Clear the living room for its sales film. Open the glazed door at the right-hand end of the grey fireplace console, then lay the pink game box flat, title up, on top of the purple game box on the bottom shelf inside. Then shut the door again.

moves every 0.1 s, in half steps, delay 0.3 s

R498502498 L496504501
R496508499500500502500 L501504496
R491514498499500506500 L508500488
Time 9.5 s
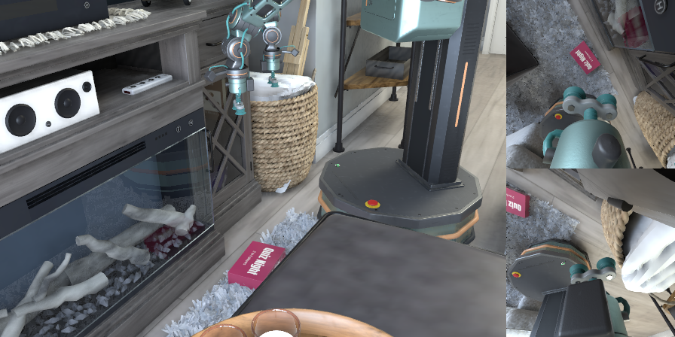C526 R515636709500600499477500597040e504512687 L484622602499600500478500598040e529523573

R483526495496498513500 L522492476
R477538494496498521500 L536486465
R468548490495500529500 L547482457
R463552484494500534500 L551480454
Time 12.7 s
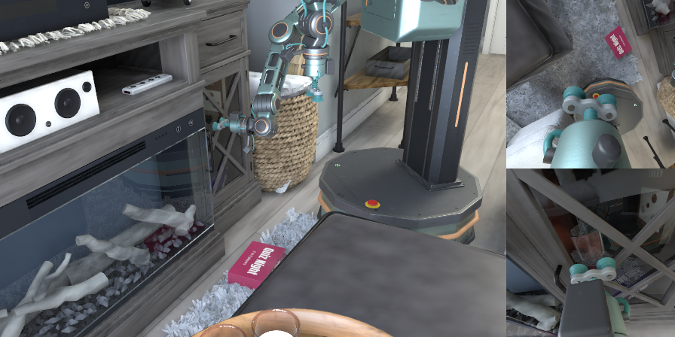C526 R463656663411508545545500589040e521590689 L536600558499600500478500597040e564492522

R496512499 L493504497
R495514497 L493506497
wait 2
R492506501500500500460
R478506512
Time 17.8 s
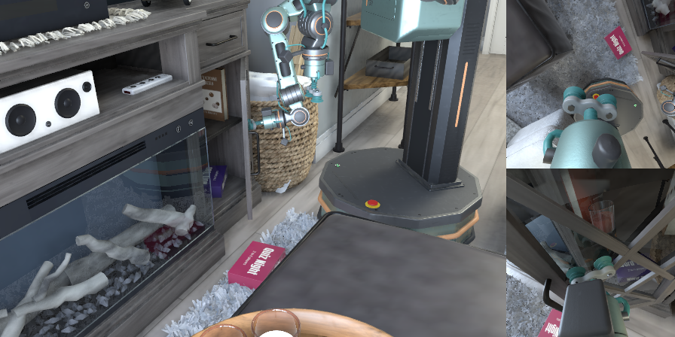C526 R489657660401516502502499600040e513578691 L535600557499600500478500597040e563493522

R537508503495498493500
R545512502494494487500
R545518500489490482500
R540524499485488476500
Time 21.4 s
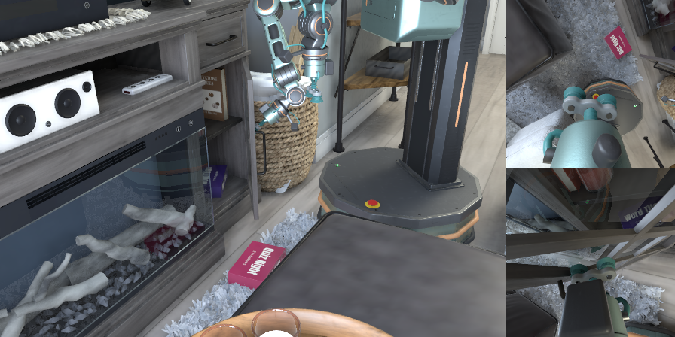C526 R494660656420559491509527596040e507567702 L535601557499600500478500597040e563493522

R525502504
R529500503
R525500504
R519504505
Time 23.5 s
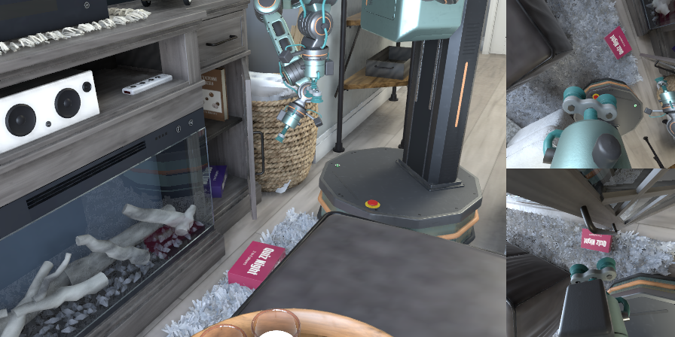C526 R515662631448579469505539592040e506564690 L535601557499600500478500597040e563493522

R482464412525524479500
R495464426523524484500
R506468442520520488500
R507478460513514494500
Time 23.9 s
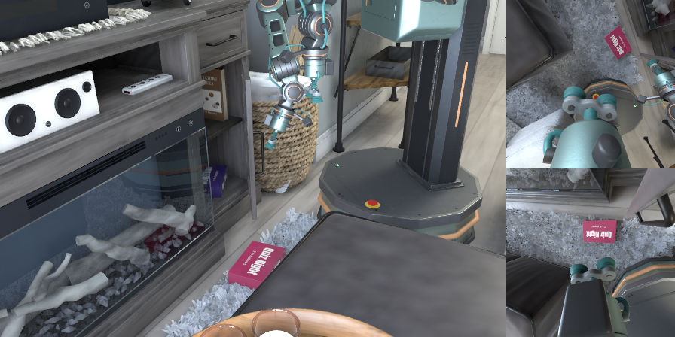C526 R507656609461591483519526595040e510566675 L535601557499600500478500597040e563493522

R504488475508510497500 L496502501
R500498488506504497500
hold
R497506496500500500500
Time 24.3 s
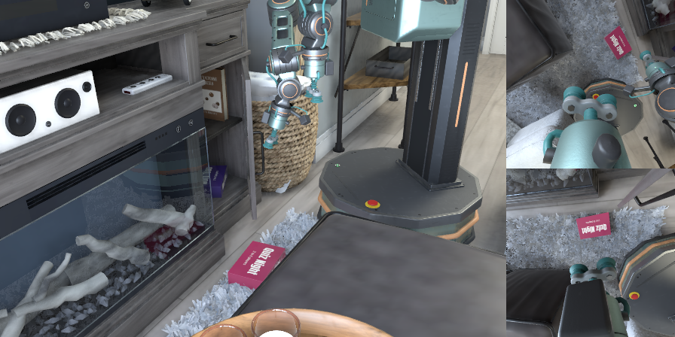C526 R508649597469595501534511593040e518563655 L535601557499600500478500597040e563493522

hold
hold
R500510498 L498506498
R500514498e495502505 L498512498e521492492
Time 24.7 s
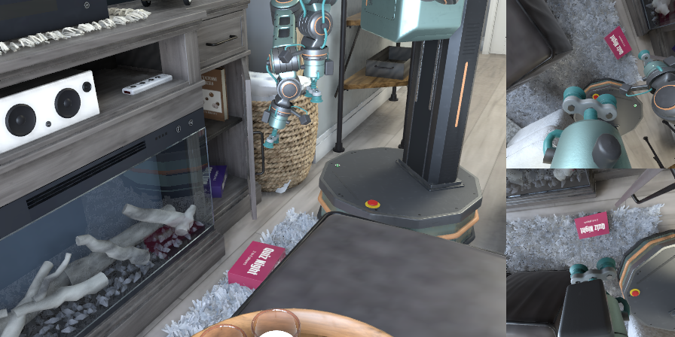C526 R508648595470595503536508593040e520563652 L535601557499600500478500597040e563493522

R497522496e493510505 L496520501e521500494
R497528496e492516503 L496528501e523506494
R497534496e492520503 L498532498e523512494
R498540498e492524503 L498538498e523516494
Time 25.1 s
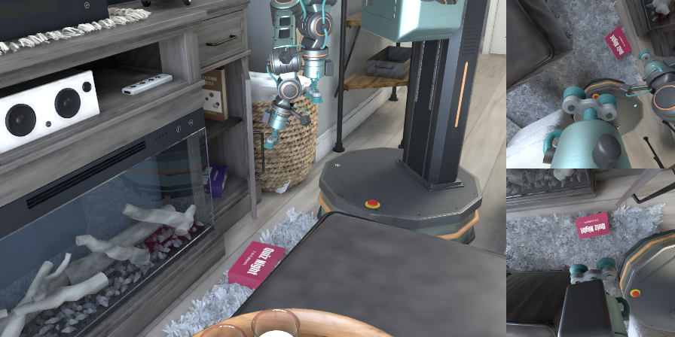C526 R508649595470595503536509593040e520564652 L535601557499600500478500597040e563493522

R498546498e494530503 L498544500e521522494
R497552496e496534503 L496550501e517528493
R497554496e496534503 L496552499e515528493
R500552498e496532503 L498550498e517526495
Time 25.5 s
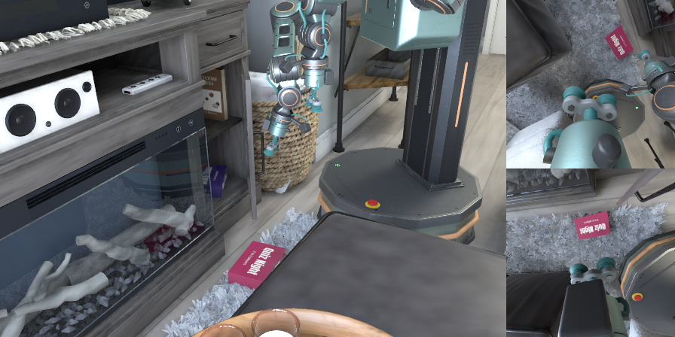C526 R508655595470595503536509593040e520571652 L535608557499600500478500597040e563500522

R500546498e494530503 L498544500e521522494
R497544496e492530503 L498540500e521522494
R497544496e492530503 L498542498e521522494
R500546498e492530503 L498544498e521522494
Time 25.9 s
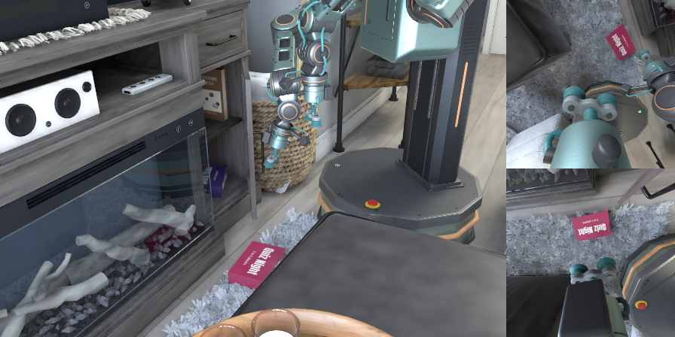C526 R508666595470595503536509593040e520580652 L535618557499600500478500597040e562510522

R500546498e492530503 L498544500e519524494
R498544498e492528503 L498542500e521522494
R498546498e492530503 L498544498e519524494
R498546498e492530503 L496544499e519524494
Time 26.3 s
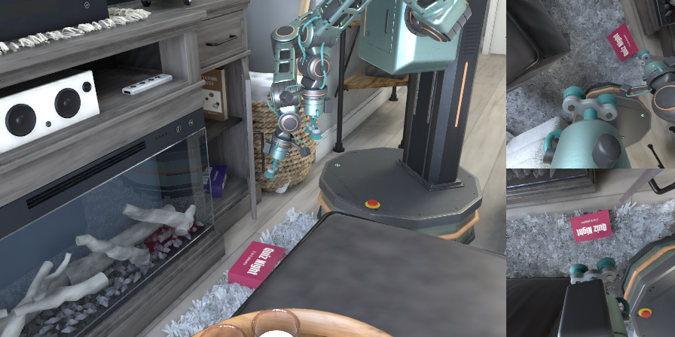C526 R508674595470595503536509593040e520589652 L535627557499600500478500597040e563518522

R497546496e494532503 L496546501e519524494
R497546496e494532503 L498544500e519524494
R498544498e492528503 L498542500e521522494
R500548498e492530503 L498544498e519524494
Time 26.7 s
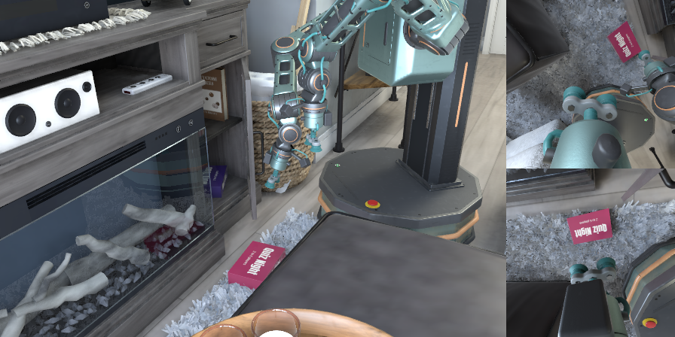C526 R508683595470595503536509593040e520598652 L535636557499600500478500597040e563527522

R500548498e494532503 L498544498e519524494
R498546498e494530503 L498544500e519524494
R498544498e492528503 L498542500e519522494
R498544498e492528503 L498542500e519522494
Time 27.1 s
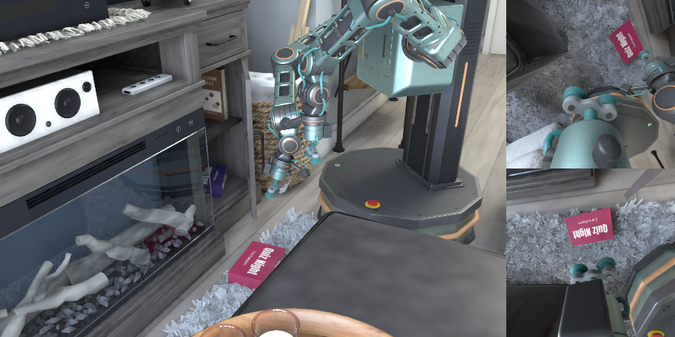C526 R508692595470595503536509593040e520607652 L535645557499600500478500597040e563536522

R500544498e492528503 L498542500e519522494
R500544498e492528503 L498542500e520522496
R497546496e494530501 L498544498e520524496
R497544496e494530503 L498544498e519524494
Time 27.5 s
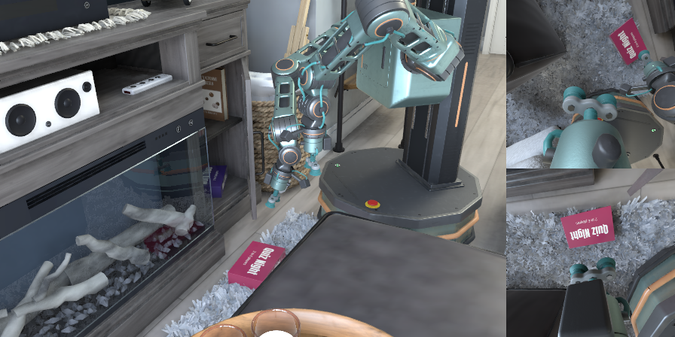C526 R508701595470595503536509593040e520616652 L535654557499600500478500597040e563545521

R500542498e492528503 L498542500e519522494
R500544498e492528503 L498544500e517524495
R498546498e492528503 L498544500e518522497
R498546498e492528503 L498544498e520522496
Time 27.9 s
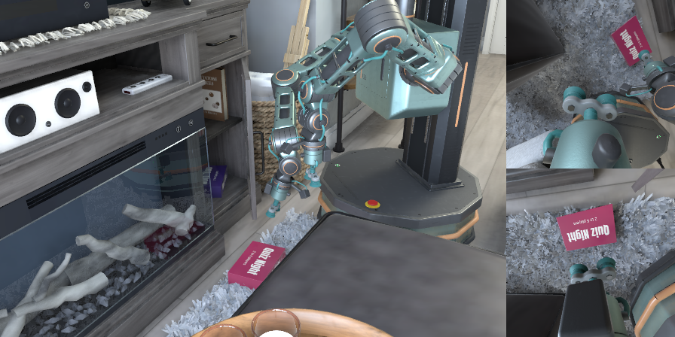C526 R508710595470595503536509593040e520625652 L535663557499600500478500597040e563554521

R500548498e494532503 L498546500e517526495
R500548498e494530503 L498546500e517526495
R500544498e492528503 L498542498e519522494
R498544498e492528503 L498542498e519522494
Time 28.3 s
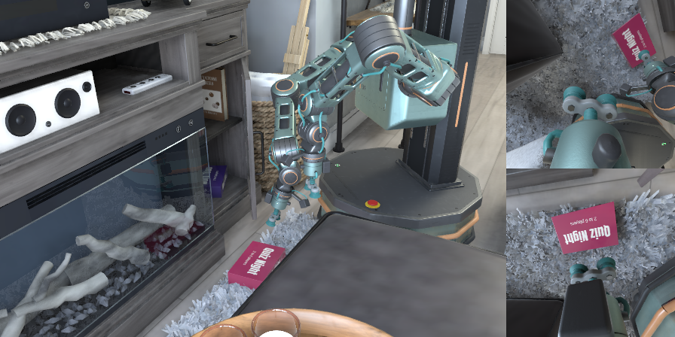C526 R508719595470595503536509593040e520634652 L535672557499600500478500597040e563563522

R498546498e494528503 L498544500e517524495
R500544498e494526501 L498542500e518522497
R500542498e492526501 L500540500e520522496
R500544498e492530503 L500542500e520524496
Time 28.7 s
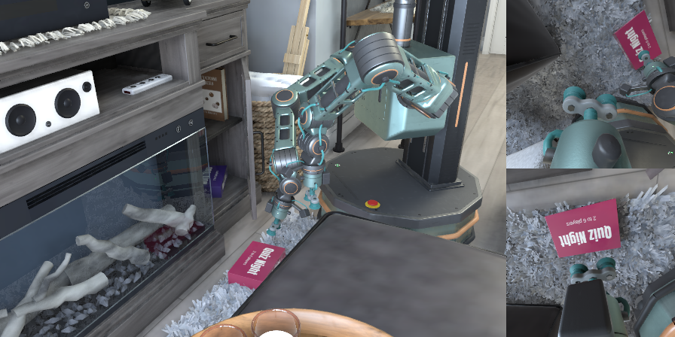C526 R508728595470595503536509593040e520643652 L535681557499600500478500597040e563572521

R498544498e492530503 L498544500e518524497
R498540498e492526503 L498540500e520522496
R500534498e491522504 L498534500e524518496
R500528498e491516504 L498526500e522510496
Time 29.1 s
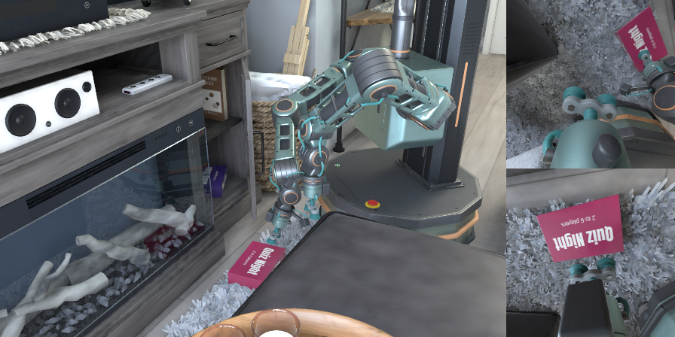C526 R508737595470595503536509593040e520652652 L535689557499600500478500597040e563581521

R498522498e492506503 L498520498e520500496
R498514498e494498501 L498512498e518494497
L498508500
R500506498
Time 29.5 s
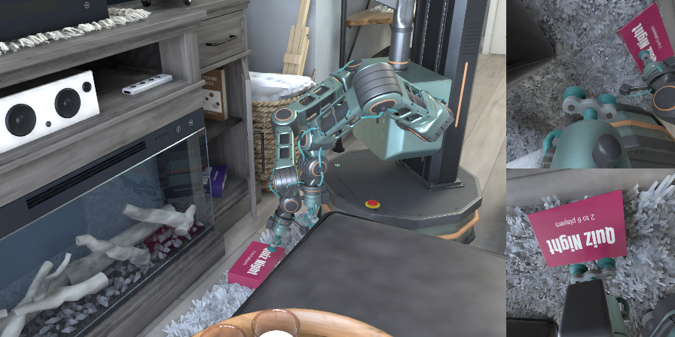C526 R508743595470595503536509593040e519659653 L535696557499600500478500597040e564588521

hold
hold
hold
R498512502504502497460
R497522507505506495500
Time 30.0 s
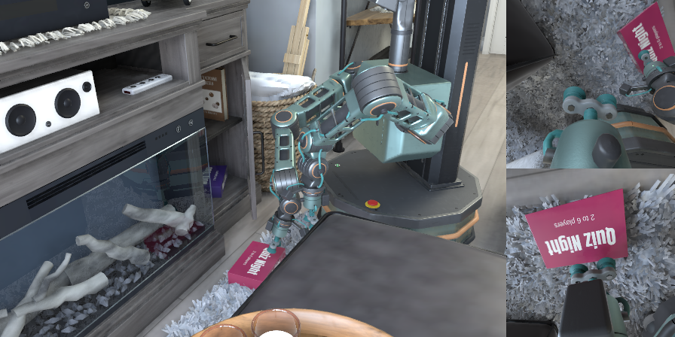C526 R508744595470595503536509593040e519660653 L535697557499600500478500597040e564589521

R494536511507508493500
R490548514508508490500
R488550510507506493500
R489546506
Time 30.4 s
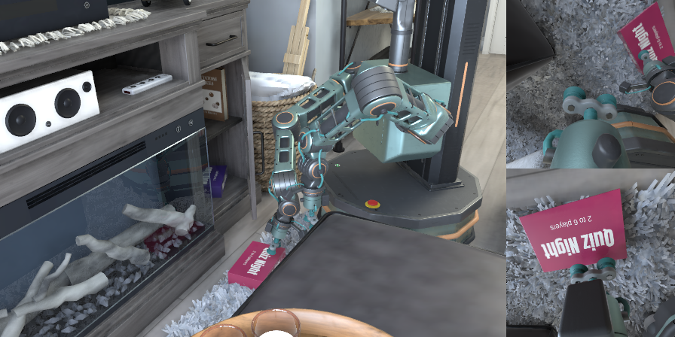C526 R508747596472596506539505592000e520661652 L535697557499600500478500597040e564589521

R491538504
R492528499
R494518499
hold
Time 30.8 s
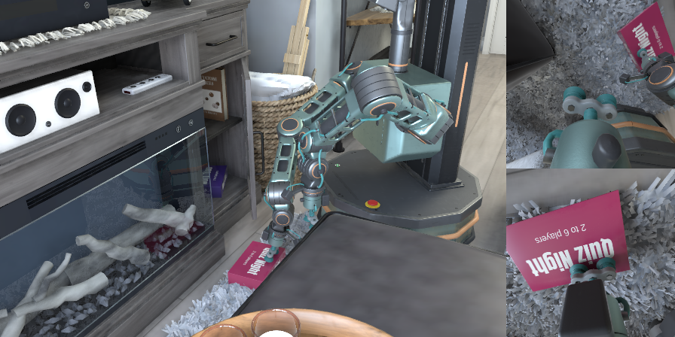C526 R505756599476597511542500591000e525666649 L535697557499600500478500597040e564589521

R497504496
R497494494
R492482491
R488470490
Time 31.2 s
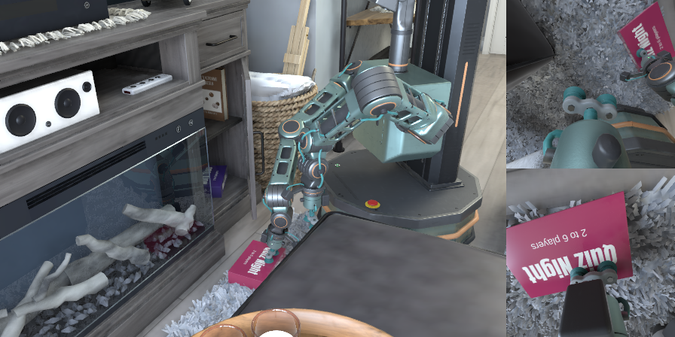C526 R504758599477597510542500591000e526668649 L535697557499600500478500597040e564589521

R487458486
R485450484
R485456486
R488466488
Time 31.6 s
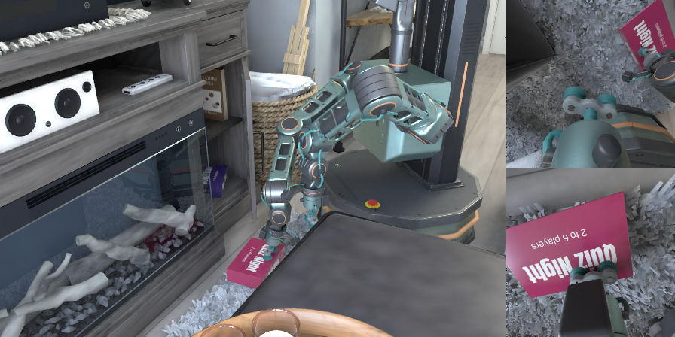C526 R503753598478597510542500591000e525665649 L535697557499600500478500597040e564589521

R490478492
R495486493
hold
hold
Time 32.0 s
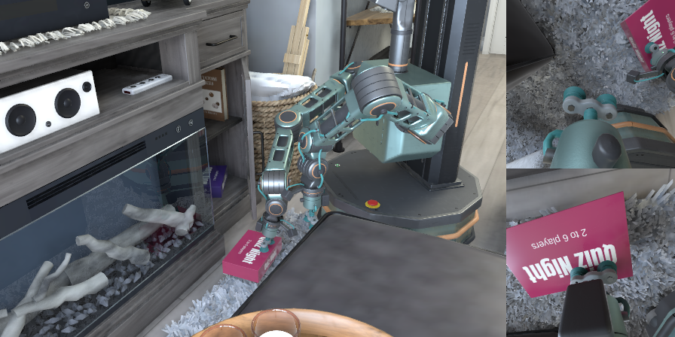C526 R501744596478597510542500591000e522659648 L535697557499600500478500597040e564589521

hold
R497500496 L500502500
R497494496503500504500e493480505 L500494500e518474497
R498484498e493470505 L498482498e516462497
R498472498e491456506 L498472500e515452495
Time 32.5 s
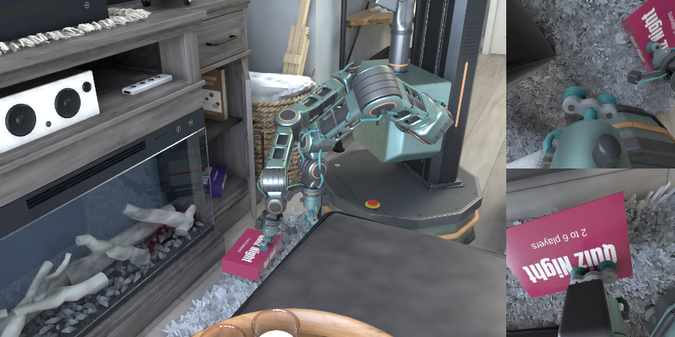C526 R500742595478597510542500591000e522658647 L535697557499600500478500597040e564589521

R498464498e489446506 L498464500e517446495
R499456496501500504500e487440506 L498456500e522438496
R497454496e487440506 L498454500e524436498
R497462496e491446506 L500462500e520444496
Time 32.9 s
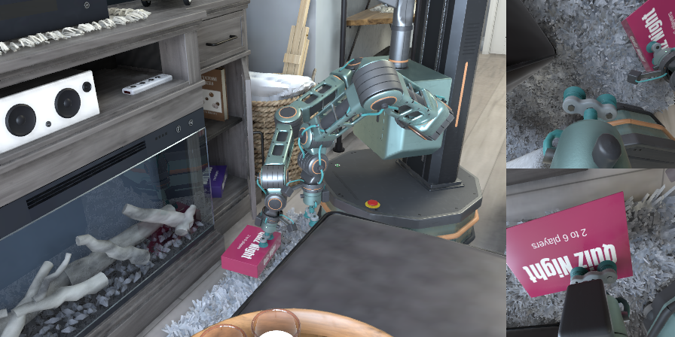C526 R500738596477597511542500591000e522654647 L535693557499600500478500597040e564585521

R497466496e493448505 L500466498e517446495
R499462496e491444506 L498462498e518442497
R499462496e491444506 L498462500e518442497
R498462498e491446506 L498462500e518444497
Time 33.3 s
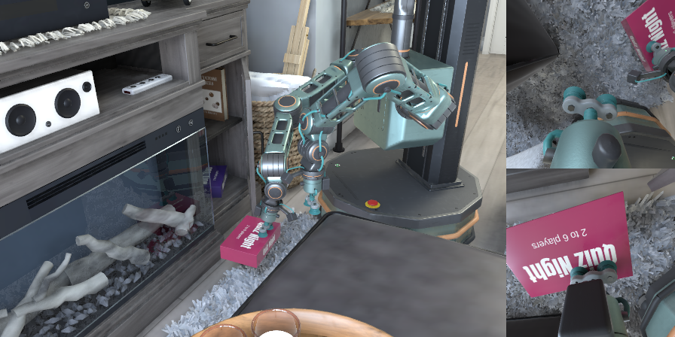C526 R500728596477597511542500591000e522645648 L535683557499600500478500597040e565575521

R497464496e493446505 L498464500e517444495
R497462496e492444503 L500462500e517442495
R499462496e492442503 L500462500e517440495
R499458496e491440506 L498458500e520438496
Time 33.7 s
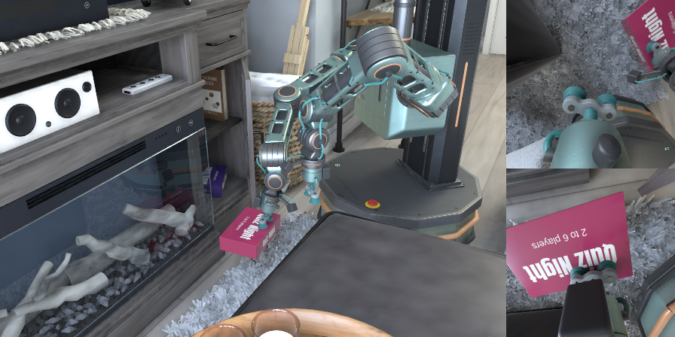C526 R500719596477597511542500591000e522636648 L535674557499600500478500597040e565566522

R497458496e489442506 L498458498e520438496
R497460496e491444506 L498460498e519440494
R497462496e491442506 L498460500e519442494
R497464496e491444506 L498462500e519442494
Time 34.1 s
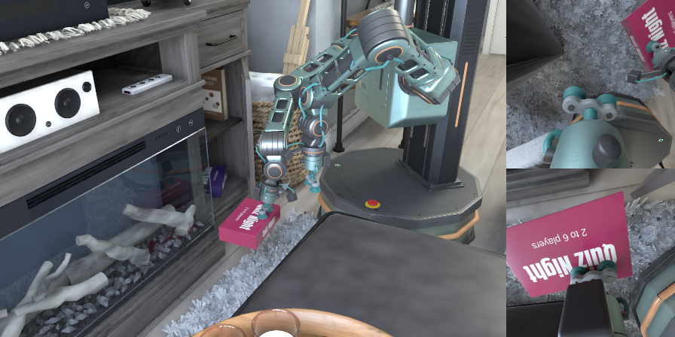C526 R500710595477597511542500591000e522626647 L535665557499600500478500597040e564557522

R497462496e491444506 L498462500e520442496
R497464496e491446506 L498464500e518444497
R497462496e491446506 L498462500e519442494
R497464496e491446506 L498464498e517444495
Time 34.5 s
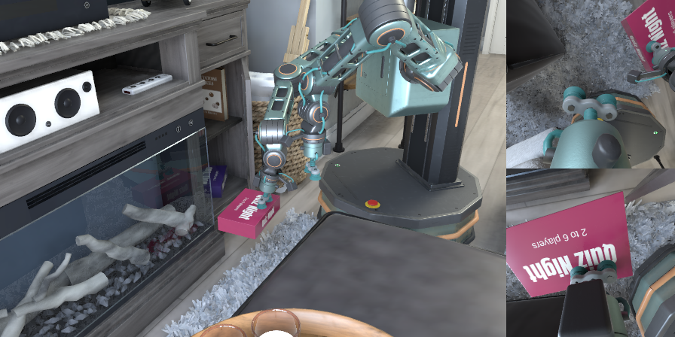C526 R500700595477597510542500591000e522617647 L535655557499600500478500597040e565548521

R497472496e495450505 L498472498e513448496
R499484496e495462505 L498484500e513460496
L498494500
hold
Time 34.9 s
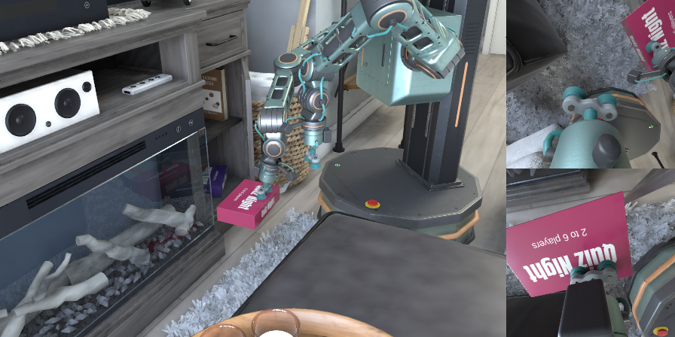C526 R500691596477597511542500591000e522608647 L535647557499600500478500597040e564539522

hold
hold
hold
R498494498498502502500
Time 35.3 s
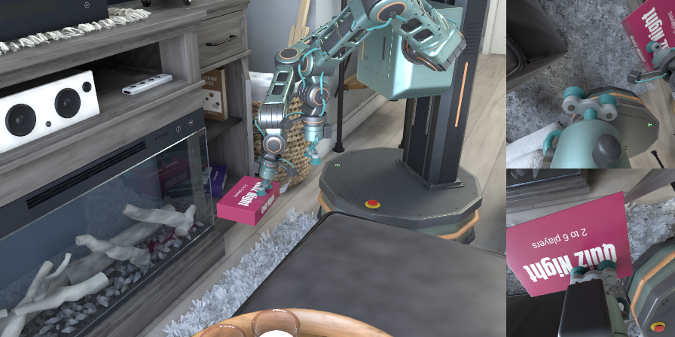C526 R500689596477597511542500591000e523605647 L535644557499600500478500597040e563536522

R500482502496504503500e470468526
R503464506492504503500e458446536
R506448511488506502500e449428546
R511428514486510501500e449408554
R515414518484514501500e456390547
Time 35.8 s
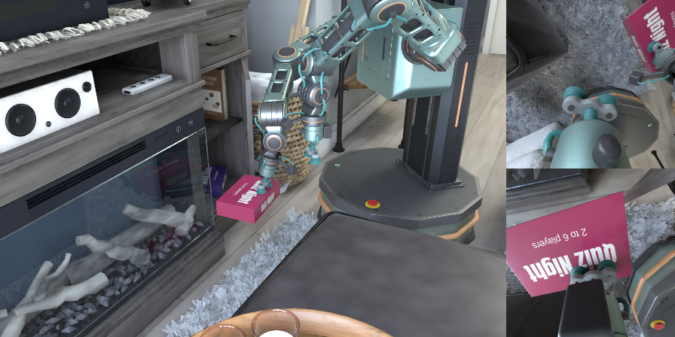C526 R501687596477597509543502590000e520603649 L535644557499600500478500597040e564536522

R519404517486514501500e467376541
R521400516490516500500e480374536
R523396514492518499500e493378528
R525398512492518499500e504380522
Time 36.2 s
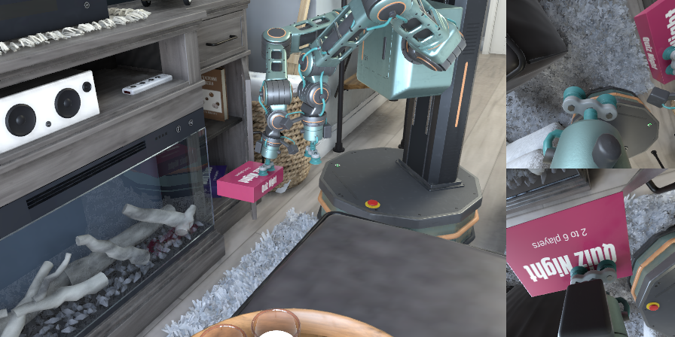C526 R503672599477597499549513586000e511588659 L535644557499600500478500597040e563536522

R526398511494520499500e515374518
R527398513498520498500e525372516
R529398513500522500500e537372512
R531400515500524502500e543380512
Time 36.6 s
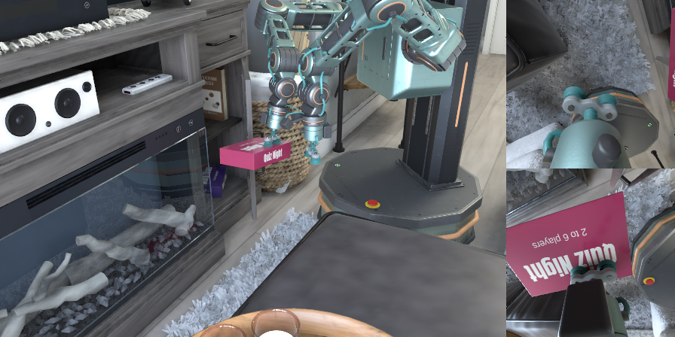C526 R509650603478597493559519578000e508566666 L535644557499600500478500597040e563536521

R534400518502524502500e553380513
R537402522504526501500e559384514 L496504501
R539404525507528503500e570384514 L491508508502502500500
R540408531509530502500e576392515 L483512517504502501500
